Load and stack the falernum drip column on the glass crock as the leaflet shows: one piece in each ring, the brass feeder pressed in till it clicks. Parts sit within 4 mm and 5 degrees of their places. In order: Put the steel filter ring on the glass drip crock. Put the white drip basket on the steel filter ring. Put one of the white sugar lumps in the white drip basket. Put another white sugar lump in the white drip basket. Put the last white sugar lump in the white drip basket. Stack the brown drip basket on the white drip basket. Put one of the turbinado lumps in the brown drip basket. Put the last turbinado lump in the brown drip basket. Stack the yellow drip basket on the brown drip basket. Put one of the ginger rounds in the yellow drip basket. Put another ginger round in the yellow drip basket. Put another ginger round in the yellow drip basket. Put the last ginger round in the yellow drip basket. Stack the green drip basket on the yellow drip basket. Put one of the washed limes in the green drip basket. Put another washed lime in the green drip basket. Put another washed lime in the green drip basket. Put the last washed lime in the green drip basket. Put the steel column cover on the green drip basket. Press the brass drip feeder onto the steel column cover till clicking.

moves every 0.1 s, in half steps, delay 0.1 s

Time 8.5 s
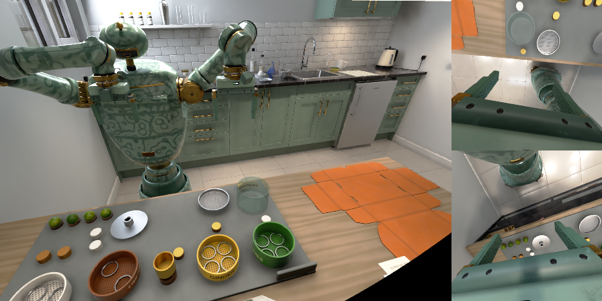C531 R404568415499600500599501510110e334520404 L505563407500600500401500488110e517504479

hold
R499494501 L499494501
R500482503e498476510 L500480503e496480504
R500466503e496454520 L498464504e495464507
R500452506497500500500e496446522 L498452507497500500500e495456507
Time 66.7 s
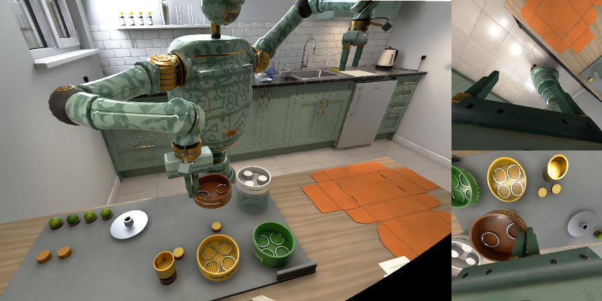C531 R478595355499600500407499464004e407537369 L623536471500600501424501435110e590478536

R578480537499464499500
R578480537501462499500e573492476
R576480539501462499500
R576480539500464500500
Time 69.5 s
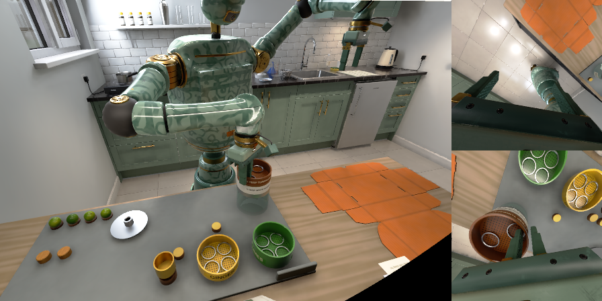C531 R512598371500600500441500419018e441541361 L623536471500600500424500435110e590478536

R496450501500500500524
R480456496500496500500
R461474490500490500500
R436496480500484500500
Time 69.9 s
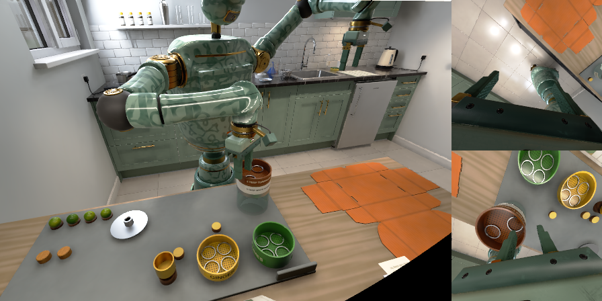C531 R509590370500600500443500418042e439537361 L623536471500600500424500435110e590478536

R416516474500482500500
R405524473500482500500
R402524473500480500500
R405524473500480503500
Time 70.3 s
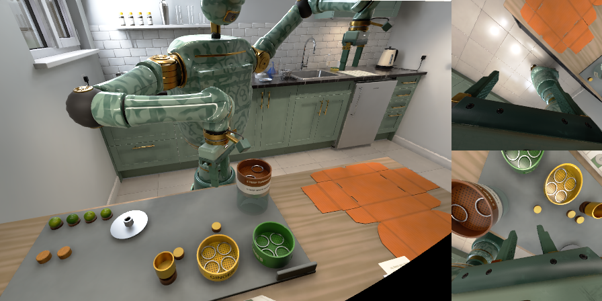C531 R490594365501600500455500411042e421536364 L623536471500600500424500435110e590478536

R405526473500482503500
R404526472500482500500
R404526472500480500500
R405524473499480501500
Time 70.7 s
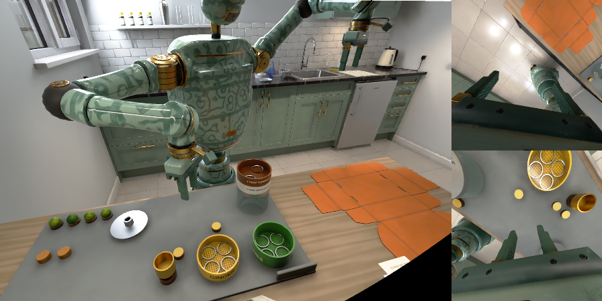C531 R469600359501600500469500405042e401535373 L623536471500600500424500435110e590478536

R406524472499482501500
R406524472499482501500
R404526472500480500500
R405526473500480500500
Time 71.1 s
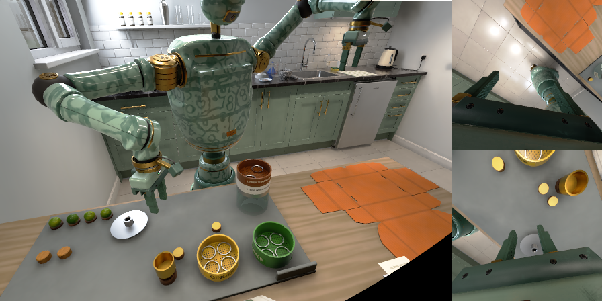C531 R448605353500600500483500401042e387532384 L623536471500600500424500435110e590478536

R405524473499480501500
R405524473499480501500
R405526473499482501500e476492533
R404526472499482501500e480496529
